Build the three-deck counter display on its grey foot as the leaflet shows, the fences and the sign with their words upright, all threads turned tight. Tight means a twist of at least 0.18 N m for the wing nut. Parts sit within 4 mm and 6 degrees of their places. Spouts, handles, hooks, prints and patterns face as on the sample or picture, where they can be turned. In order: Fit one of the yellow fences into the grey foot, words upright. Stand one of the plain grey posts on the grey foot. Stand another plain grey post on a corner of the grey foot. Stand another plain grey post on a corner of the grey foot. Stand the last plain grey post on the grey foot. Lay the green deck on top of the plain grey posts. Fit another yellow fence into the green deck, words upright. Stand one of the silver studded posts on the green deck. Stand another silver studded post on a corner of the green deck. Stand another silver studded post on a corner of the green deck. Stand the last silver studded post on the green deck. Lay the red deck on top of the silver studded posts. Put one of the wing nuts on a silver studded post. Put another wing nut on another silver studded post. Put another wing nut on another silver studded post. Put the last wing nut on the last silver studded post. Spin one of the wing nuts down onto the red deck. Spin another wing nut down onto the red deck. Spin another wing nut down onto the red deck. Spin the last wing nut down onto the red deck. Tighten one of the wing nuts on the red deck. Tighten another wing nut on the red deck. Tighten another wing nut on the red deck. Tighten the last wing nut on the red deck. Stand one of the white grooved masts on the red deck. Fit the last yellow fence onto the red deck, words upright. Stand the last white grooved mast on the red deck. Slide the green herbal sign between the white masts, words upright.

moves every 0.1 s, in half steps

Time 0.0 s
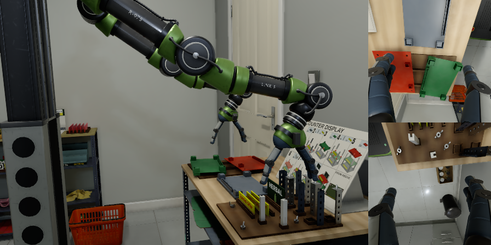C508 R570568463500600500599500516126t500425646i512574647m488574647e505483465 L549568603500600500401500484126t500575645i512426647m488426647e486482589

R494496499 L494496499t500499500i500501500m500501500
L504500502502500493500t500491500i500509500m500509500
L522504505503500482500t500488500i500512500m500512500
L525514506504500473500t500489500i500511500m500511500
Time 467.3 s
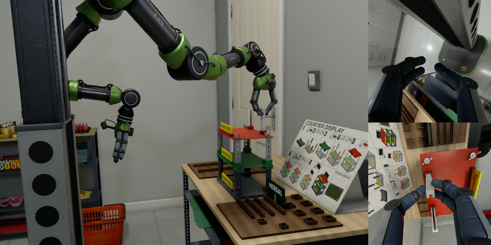C508 R577533561496600499401496485007t500487645i512512646m488510646e503486498 L436566534491574433463560571017t500518645i512484646m488484646e367490541

hold
R502490499
R497496497
hold
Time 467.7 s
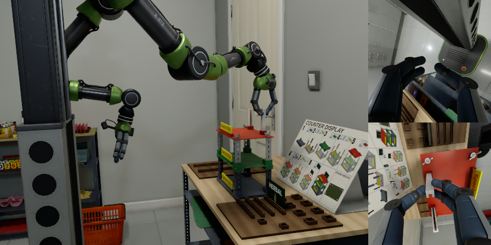C508 R578533561495600499401495485007t500487645i512512646m488510646e503486498 L436566534491574433463560571017t500518645i512484646m488484646e367490541

hold
R496496495
R497490497
R497484497
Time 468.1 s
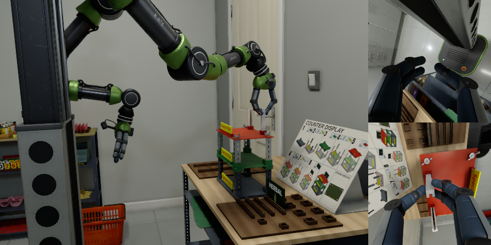C508 R577532561496600499401495485007t500487645i512512646m488510646e503486498 L436566534491574433463560571017t500518645i512484646m488484646e367490541

R499484498t500508497i500491496
hold
R497494497
hold
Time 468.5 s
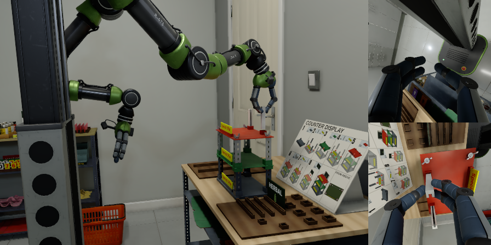C508 R577530561496600499401495485007t500487645i512511646m488510646e503486498 L436566534491574433463560571017t500518645i512484646m488484646e367490541

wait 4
R499498496
hold
hold
R497498497 L515494503503500495500
L536490510504500489500
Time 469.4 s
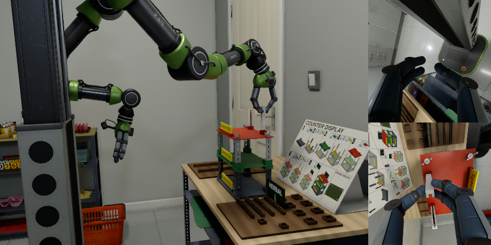C508 R578530561496600499401495485007t500487645i512511646m488510646e503486498 L437566534492574434463560571017t500518645i512484646m488484646e367490542

L569482519508500481500
L594474524511498473500
L616468532515496467500
L627462536517496463500
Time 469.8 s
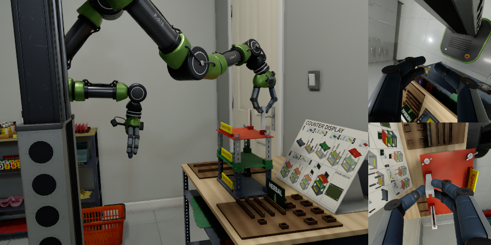C508 R577530561495600499401495485007t500487645i512511646m488510646e503486498 L451563538503578438471560574017t500518645i512484646m488484646e371495543

L632460540515494462500
L635458540517494463500
L636458542515494465500
L636456542516496466500
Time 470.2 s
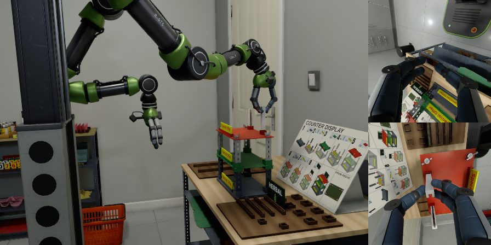C508 R577530561496600499401495485007t500487645i512511646m488510646e503486497 L475556546521581446481558579017t500518645i512484646m488484646e381503545

L635456543516494466500
L635454543518494468500
L632454545516492469500
L631452548512490470500
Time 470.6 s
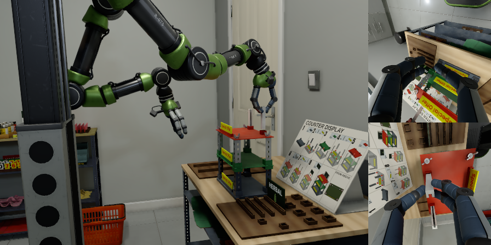C508 R578530561496600499401495485007t500487645i512511646m488510646e503486497 L499549554538580454489553584017t500518645i512484646m488484646e396511548

L630452552507488471500
L628450556499488470500
L623450563491488469500
L619450571485488469500
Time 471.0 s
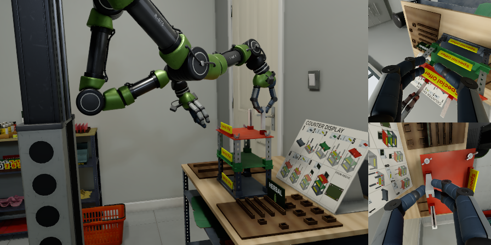C508 R577530561496600499401495485007t500487645i512511646m488510646e502486497 L518542562552574458492553584017t500518645i512484646m488484646e413516550

L616448576478488466500
L612446579472490466500
L603448576469492468500
L592452572471492470500
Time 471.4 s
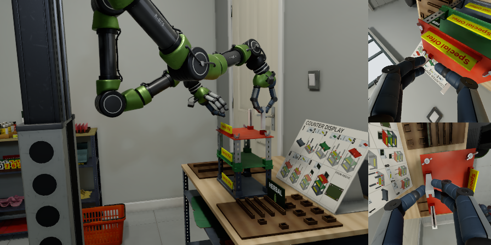C508 R578530561496600499401495485007t500487645i512511646m488510646e502487497 L541532576569554452499567574017t500518645i512484646m488484646e430519554

L571462559476494476500
L550472542482496481500
L528482521
L511490507
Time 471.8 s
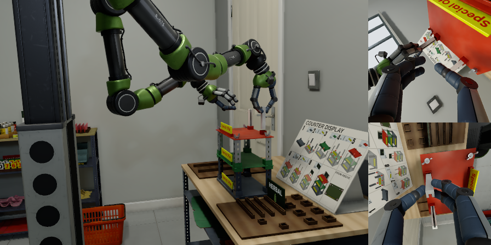C508 R578530561496600499401495485007t500487645i512511646m488510646e502487497 L552526585575539447506576565017t500518645i512484646m488484646e439518559

L502494499499500498500
L497498497
hold
hold
hold
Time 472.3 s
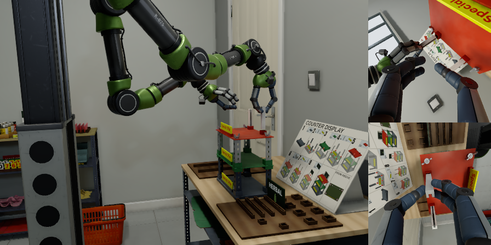C508 R577530561496600499401495485007t500487645i512511646m488510646e502487497 L552526585576539447506576565017t500518645i512484646m488484646e439518559

hold
L496498495
hold
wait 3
R497498497502502499500
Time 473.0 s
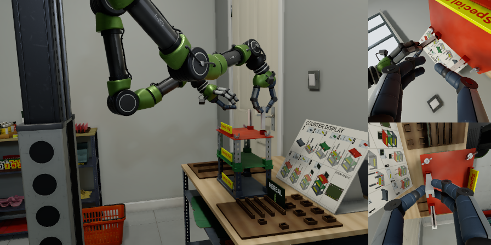C508 R577530561496600499401495485007t500487645i512511646m488510646e502487497 L552526585576539447506576565017t500518645i512484646m488484646e439518559

R497498497500504497500
R497502497
R497506497
R497510497
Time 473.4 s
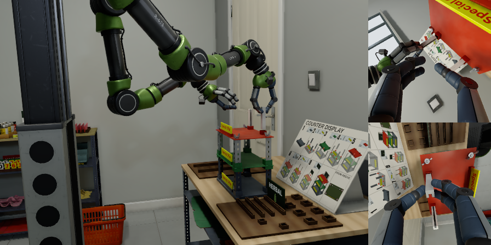C508 R577531561497600499401497487007t500487645i512511646m488510646e502487497 L552526585576539447506576565017t500518645i512484646m488484646e439518559

R497512497
R497512497
R497512497
R497512497
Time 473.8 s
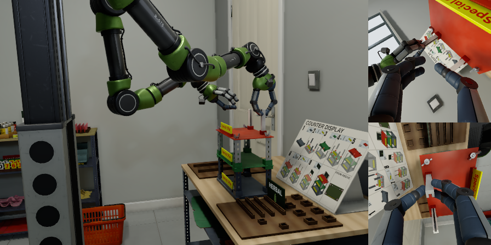C508 R577533561497600499401496487007t500487645i512511646m488510646e502487497 L552526585576539447506576565017t500518645i512484646m488484646e439518559

R497512497
R497512497
R497510497
hold
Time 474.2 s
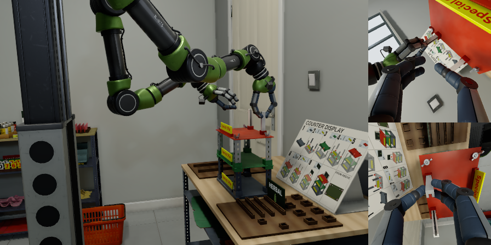C508 R577536561497600499401496487007t500487645i512511646m488510646e501488497 L552526585576539447506576565017t500518645i512484646m488484646e439518559

R499502498
hold
hold
hold
Rt500504499i500495498m500496498
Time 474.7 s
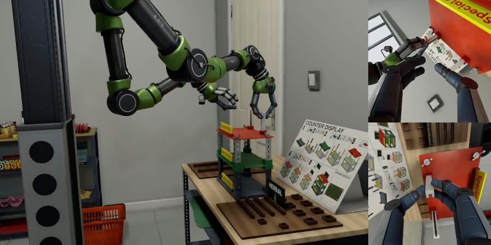C508 R577536561497600499401497487007t500487645i512511646m488510646e502488497 L552526585576539447506576565017t500518645i512484646m488484646e439518559

Rt500501500i500499500m500499500
Rt500499500i500502500m500502500
Rt500497500i500503500m500503500
Rt500496500i500504500m500504500
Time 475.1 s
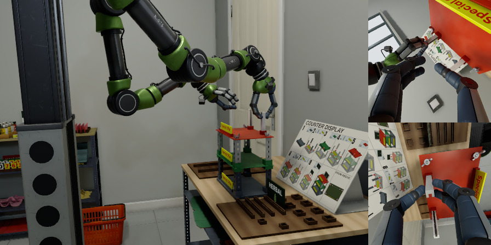C508 R577536561497600499401497487012t500484645i512514646m488512647e502488497 L552526585576539447506576565017t500518645i512484646m488484646e439518559

Rt500492500i500507500m500509500
R497498497t500494500i500507500
Ri500505500
Rt500499500
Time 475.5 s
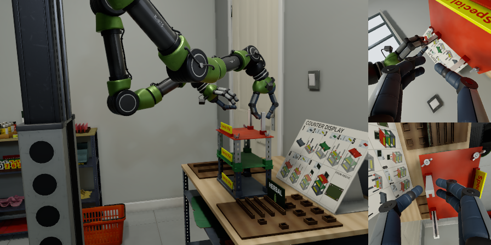C508 R577536561497600499401497487026t500478645i512521646m488520647e501488497 L552526585576539447506576565017t500518645i512484646m488484646e439518559

hold
R497488497 L491502489503500503500
R497470497 L477510478509500508500
R498450494 L450522458517502515500
R497434490 L424534438524504524500
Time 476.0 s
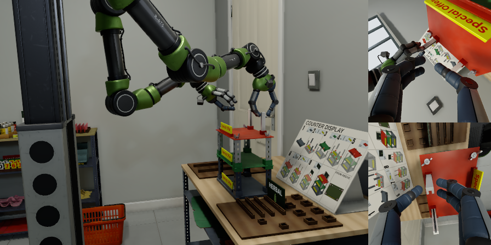C508 R577533561497600499401497487026t500478645i512521646m488521647e502488497 L549528582574544449504573568017t500518645i512484646m488484646e436519557

R496452467498500504500t500505500i500496500m500495500 L402544420529506530500
R496496434495496507500 L386548410532508536500
R499548406493496508500t500505500i500496500m500495500 L376552410529510536500
R503588392495496507500t500501500i500500501m500499500 L370552415525512537500
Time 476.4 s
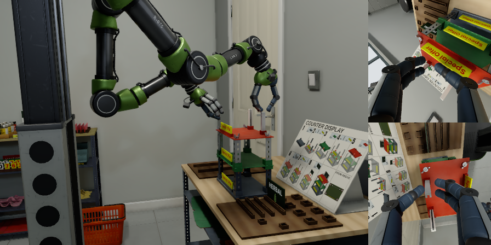C508 R577530552494600497401494485018t500482645i512517646m488517647e501491493 L531536569562565456494560580017t500518645i512484646m488484646e421518551

R507606394498496504500t500506498i500496499m500495498 L366552420518512535500
R508616396500496503500t500502500i500497500m500498500 L361552427509514534500
R508618398t500504499i500496499m500496499 L356552433499512531500
R506622400503500500500t500508497i500493498m500494498 L354550440491512530500
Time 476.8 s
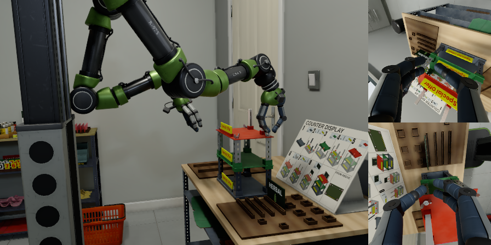C508 R578548535492600496402491483011t500486645i512515646m488514646e498500481 L507546556544579457489552585017t500518645i512484646m488484646e402513549

R505624404503500497500t500499501i500500501m500501501 L352548444485510533500
R503626408505500496500i500501501 L351546446484508534500
R503624421505500496500 L349546447482506535500
R503618436505500496500m500502500 L350544448480506536500
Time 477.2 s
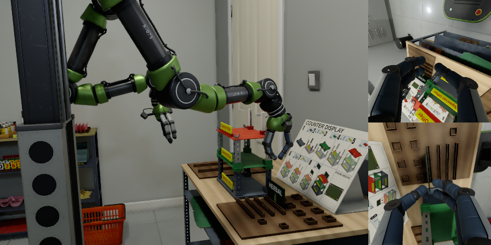C508 R579570520493600498402492483011t500486645i512514647m488514647e493506472 L482554547527582449482556581017t500518645i512484646m488484646e385505548

R502602458 L349544450479504538500
R500580477 L349542452480504539500
R498554491 L353540454483504539500
L360538456485506538500
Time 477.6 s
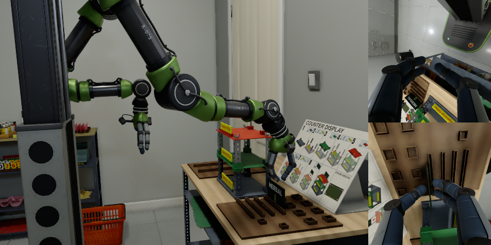C508 R580585514493600499402493483012t500485646i512514647m488515646e493506470 L456561539508579439471560574017t500518645i512484646m488484646e372496545

L377532463486506534500
L404524470489504527500
L437514479493504516500
L466506489496502508500
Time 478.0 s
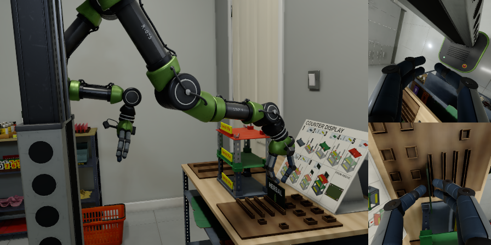C508 R580586514494600499402494483012t500485646i512514647m488515646e494506470 L439566534494575434463559571017t500518645i512484646m488484646e366490546

L486502496
hold
hold
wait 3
R498500501 L500500500
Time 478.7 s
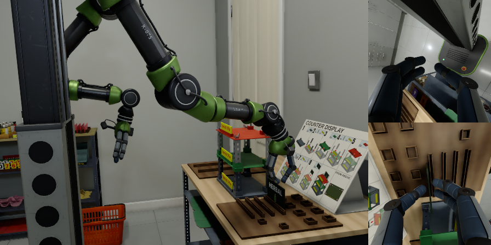C508 R580586514494600499402494483012t500485646i512514647m488515646e494506470 L436566533492574434462559571017t500518645i512484646m488484646e366490545

hold
hold
hold
R499508498
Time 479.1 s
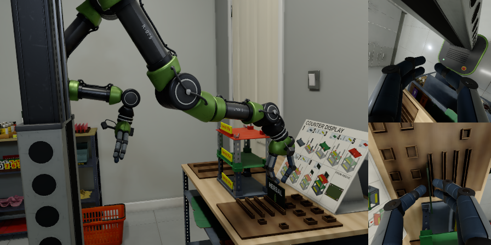C508 R580587515494600499402494483012t500485646i512514647m488515646e494506470 L437566533492574434462559571017t500518645i512484646m488484646e366490545

R497516497
R497524497
R497528497t500505500i500496500m500496500
R499528498i500495500
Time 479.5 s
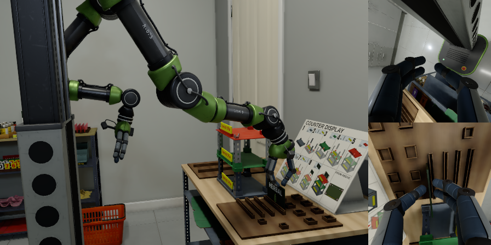C508 R580590514494600499402494483011t500486646i512514647m488514646e495505471 L437566533492574434462559571017t500518645i512484646m488484646e366490545

R499528498t500506500i500495500m500496500
R499518498t500506500i500494500m500495500
Rt500505500i500495500
Rt500500499i500499499m500495500
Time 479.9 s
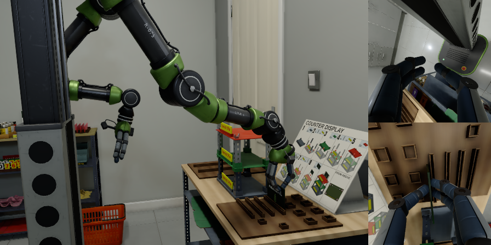C508 R580594514494600499402494483001t500491646i512509648m488510647e497504472 L437566533492574434462559571017t500518645i512484646m488484646e366490545

Rt500506497i500495497m500497498
Rt500515492i500488494m500490495
Rt500524486i500482491m500484491
Rt500525485i500480490m500482491
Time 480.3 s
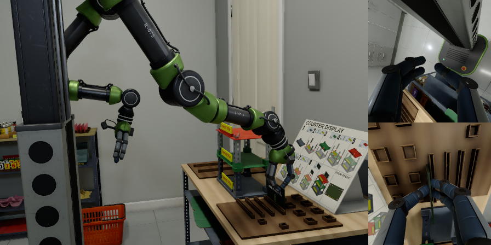C508 R580594514494600499402494483000t500493645i512508646m488508646e497504472 L437566533492574434462559571017t500518645i512484646m488484646e366490545

Rt500523486
R499488498t500523487
R499470498
R500442500i500480490
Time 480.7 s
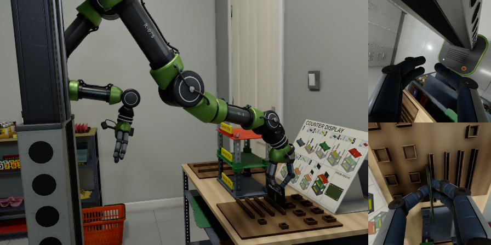C508 R580593514494600499402494483000t500493644i512508646m488508646e496505471 L437566533492574434462559571017t500518645i512484646m488484646e366490545

R502418499498500501500
R504390499
R507366499495498504500
R508348501493494503500
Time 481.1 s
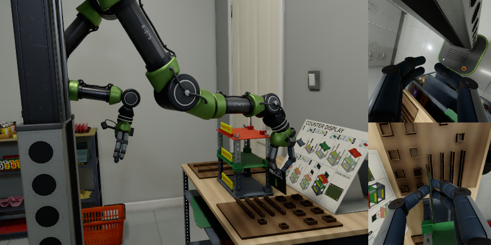C508 R581576514493600498402493483000t500493644i512508646m488508646e493507470 L437566533492574434462559571017t500518645i512484646m488484646e366490545

R507340502493492503500
R503336507493490503500
R500334516491490505500
R495338532491488505500
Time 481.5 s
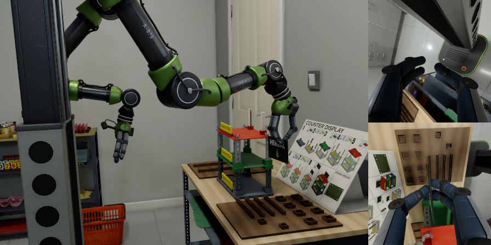C508 R582549515492599493403491478000t500493644i512508646m488508646e496505472 L437566533492574434462559571017t500518645i512484646m488484646e366490545

R487348551494486505500
R481360575499488506500
R475372597502490506500
R474386614507494505500
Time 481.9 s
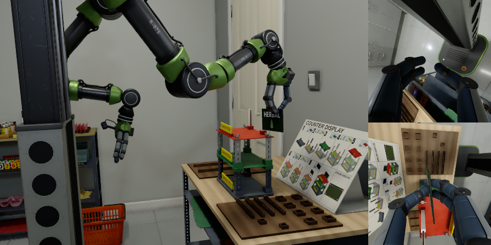C508 R580525526490599491405488472000t500493644i512508646m488508646e502498481 L437566533492574434462559571017t500518645i512484646m488484646e366490545

R474398624
R476410633506504501500
R482422640507512497500
R488440641508518494500t500522488m500481491
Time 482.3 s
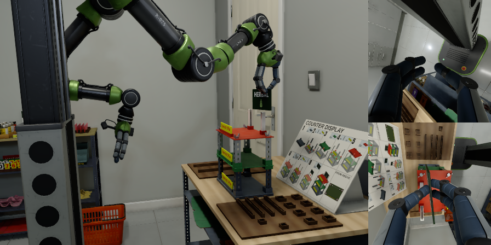C508 R576509549489599494405488472000t500493644i512508646m488508646e506486494 L437566533492574434462559571017t500518645i512484646m488484646e366490545

R493464634508522491500
R496494606507520489500
R497524564
R499534527
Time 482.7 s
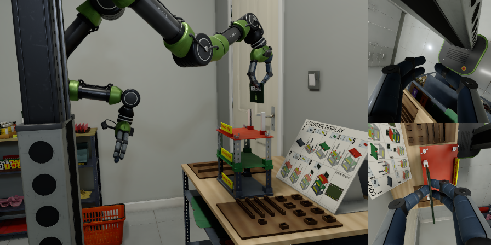C508 R576506569493600498402493483000t500493645i512508646m488508646e506475505 L437566534492574434462559571017t500518645i512484646m488484646e366490545

hold
hold
R497500497
hold
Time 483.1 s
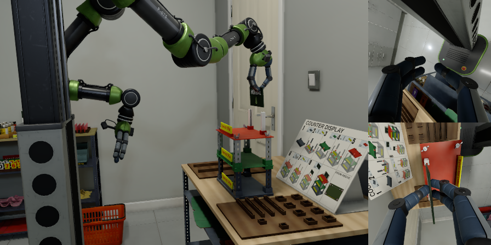C508 R576509569494600499402494483000t500493645i512508646m488508646e506476505 L437566533492574434462559571017t500518645i512484646m488484646e366490545

hold
hold
hold
R498498494
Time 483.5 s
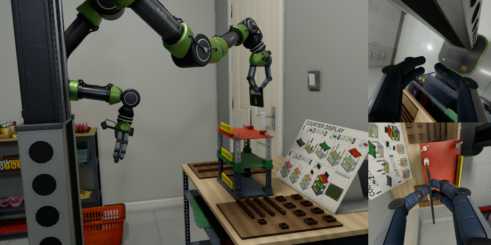C508 R576510570494600499402494483000t500493645i512508646m488508646e506476505 L437566533492574434462559571017t500518645i512484646m488484646e366490545

hold
hold
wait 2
R499500498501500502500
R499504496505502503500
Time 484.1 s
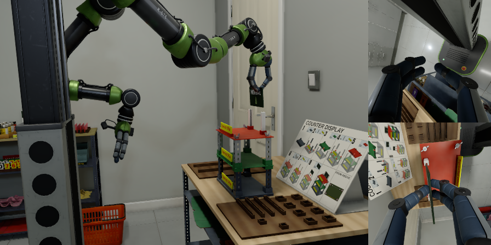C508 R576510569494600499402494483000t500493645i512508646m488508646e506476505 L437566533492574434462559571017t500518645i512484646m488484646e366490545

R501508494508502507500
R502512493509502508500
R502512493509500508500t500522488m500481490
R501512494
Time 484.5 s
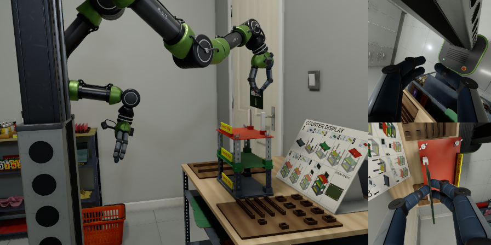C508 R576512569490599504402491484000t500493645i512508646m488508646e507477504 L437566533492574434462559571017t500518645i512484646m488484646e366490545

R499510496
R499510498
R497510497
R499508493
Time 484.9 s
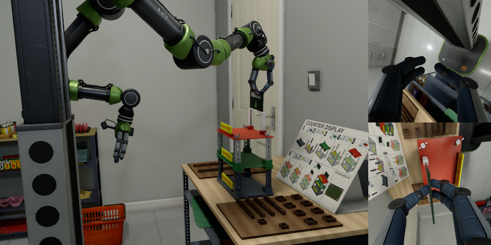C508 R576514569489599505402490483000t500493645i512508646m488508646e507478503 L437566533492574434462559571017t500518645i512484646m488484646e366490545

R500506490
R500504490
R499506493
R499508496
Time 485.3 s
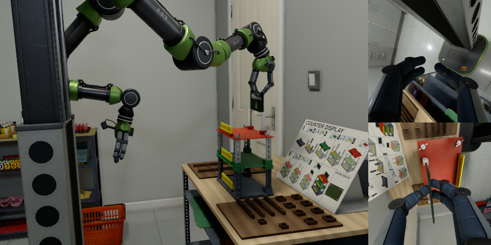C508 R576515568489599505402490483000t500493645i512508646m488508646e507478502 L437566533492574434462559571017t500518645i512484646m488484646e366490545

R499512498
R497514500
R497514503497500500500
R497514503494500499500
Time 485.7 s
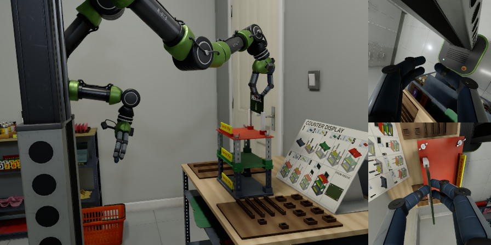C508 R576517568489599505402490483000t500493645i512508646m488508646e507478502 L437566533492574434462559571017t500518645i512484646m488484646e366490545

R497512505492500499500
R495512504492500499500
R496514501
R497516497
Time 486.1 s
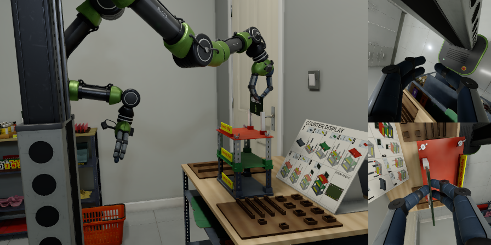C508 R576519570489599500402489484000t500493645i512508646m488508646e507476504 L437566534492574434462559571017t500518645i512484646m488484646e366490545

R499516496
R499516496
R497518497
R497520497
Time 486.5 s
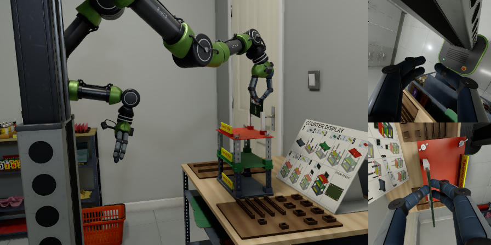C508 R576521570489599500402489484000t500493644i512508646m488508645e507476504 L437566533492574434462559571017t500518645i512484646m488484646e366490545

R497520497
R497520497
R497520497t500521489i500480490m500481490
R496520495
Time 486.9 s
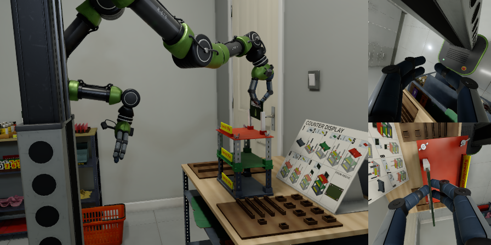C508 R576523570489599500402489484000t500493645i512508646m488508645e506477504 L437566533492574434462559571017t500518645i512484646m488484646e366490545

R496522495
R497522497
R497520497
R497520497
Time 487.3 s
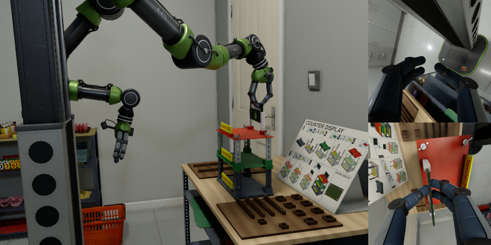C508 R576526570489599500402490484000t500493645i512508646m488508645e506477504 L437566533492574434462559571017t500518645i512484646m488484646e366490545

R497520497
R498520494
R499520496
R499520496
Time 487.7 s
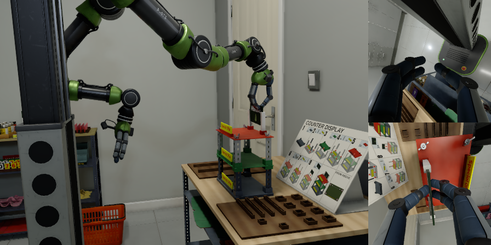C508 R576528570489599500402490484000t500493645i512508646m488508645e506477504 L437566533492574434462559571017t500518645i512484646m488484646e366490545

R497520497
R496520495
R496520495
hold
